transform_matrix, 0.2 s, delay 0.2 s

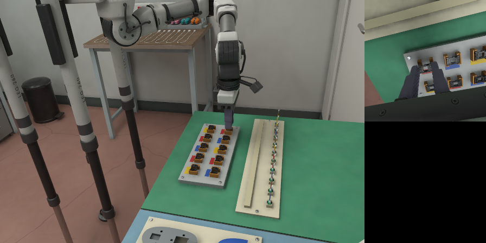R 608 -96 848, 0 1 -100, 0 -100 -1, 23. Base. Camera 752 -934 1346, -29 82 -50, 95 29 -8
matrix: 1.000 -0.002 0.004 0.608 -0.002 -1.000 0.006 -0.096 0.004 -0.006 -1.000 0.848; gripper: 0.023
base: 0.000 0.000 0.000

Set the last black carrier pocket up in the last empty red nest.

matrix: 1.000 -0.002 0.003 0.607 -0.002 -1.000 0.007 -0.098 0.003 -0.007 -1.000 0.842; gripper: 0.019
